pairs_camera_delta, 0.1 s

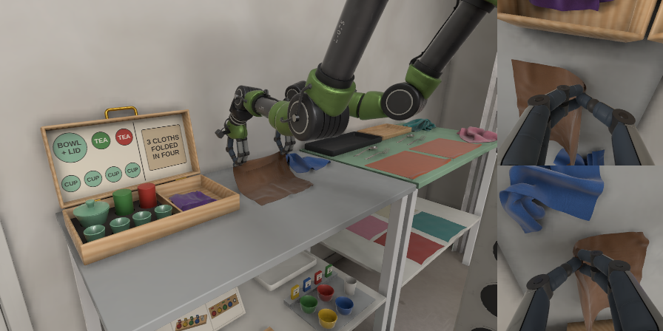R 136 -59 1221, 1 95 32, 59 25 -77, 0, tips 0 -7 146, 12 5 147, -12 5 146. L -41 -12 1091, 1 94 33, -64 -24 73, 0, tips 0 3 142, 12 -5 145, -12 -5 145. Base. Camera 1290, -1 -95 -32

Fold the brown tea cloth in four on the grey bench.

R: position x=+5 y=+2 z=-6 thumb thumb_x=+0 thumb_y=+24 thumb_z=-14 index index_x=+0 index_y=-18 index_z=-10 middle middle_x=+0 middle_y=-18 middle_z=-9 | L: position x=+4 y=+1 z=-6 thumb thumb_x=+0 thumb_y=-14 thumb_z=-7 index index_x=+0 index_y=+13 index_z=-6 middle middle_x=+0 middle_y=+13 middle_z=-7 | base forward=+0 left=+0 turn_left=+0.0
